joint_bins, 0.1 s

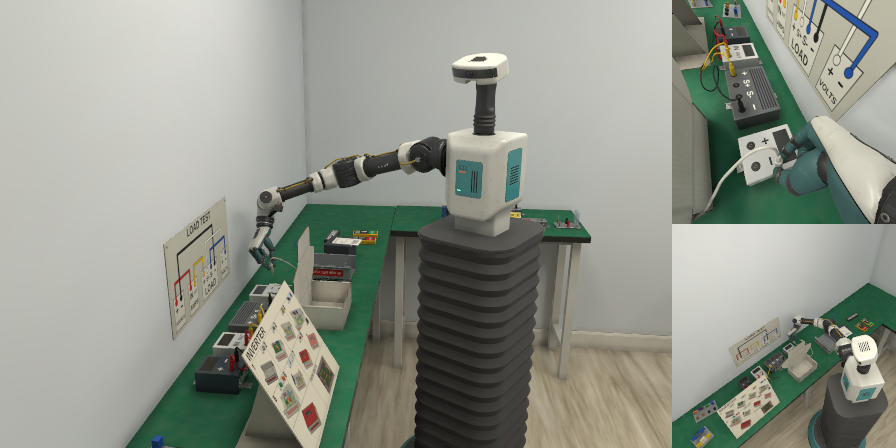R joints -7 74 55 113 -64 -27, 292 -646 137, -14 44 -88, 96 -14 -22, 1, tips 14 35 124, 16 57 126, 6 45 63, -10 43 56, -22 42 51. Torso joints 451. Base. Camera 1685 870 920, -72 -63 -30, -65 76 -1

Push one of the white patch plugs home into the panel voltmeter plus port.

130 124 125 141 131 118 0 128 128 128 128 128 128 128 128 128 128 128 128 128 128 128 128 128 128 128
